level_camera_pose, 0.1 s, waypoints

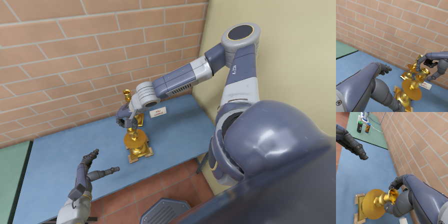R -175 505 336, 1 100 0, -95 1 30, 38, tips 15 20 125, 24 74 125, 6 73 125, -10 40 66, -22 39 60. L -244 520 183, 43 55 72, 84 6 -54, 96, tips 15 12 123, 21 -106 124, 4 -106 125, -13 -107 122, -28 -104 102. Base. Camera 761, 0 77 64, 100 0 0
R456626334501600500405501530038t500500500i500500500m500500500r500500500l500500500 L439630296543555572584506446096t500500500i500500500m500500500r500500500l500500500 B500500500

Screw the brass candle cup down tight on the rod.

R456626334501600500400501508039r500501500
